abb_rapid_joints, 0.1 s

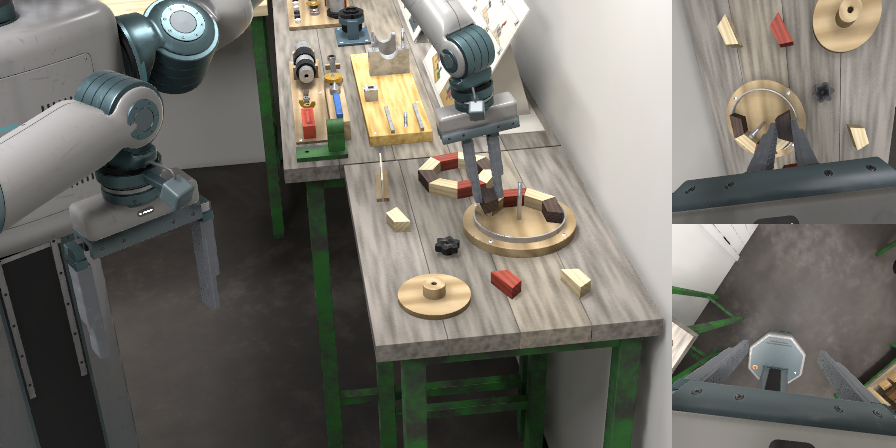R joints 96 18 -79 120 -79 98 -77, 442 -8 1080, 0 0 -100, 0 -100 0, 128. L joints 51 119 -90 116 84 -46 -27, 218 713 882, 8 11 -99, -48 -86 -14, 25. Torso joints 722. Base. Camera 1359 -376 1760, -71 48 -51, 59 81 -6
T_ROB_R: MoveAbsJ [96.0,18.0,-79.4,119.9,-78.7,97.8,-76.8], vmax, fine, tool0;
T_ROB_R: g_MoveTo 128.0;
T_ROB_L: MoveAbsJ [50.9,118.5,-89.6,115.5,83.8,-46.5,-27.4], vmax, fine, tool0;
T_ROB_L: g_MoveTo 25.4;
Set_torso [722.5];
Set_base [0.0,0.0,0.0];

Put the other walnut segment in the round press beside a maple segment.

T_ROB_R: MoveAbsJ [96.1,18.0,-79.4,119.9,-78.7,97.8,-76.8], vmax, fine, tool0;
T_ROB_L: MoveAbsJ [50.8,118.7,-89.9,115.4,84.0,-46.2,-27.8], vmax, fine, tool0;
T_ROB_L: g_MoveTo 0.0;
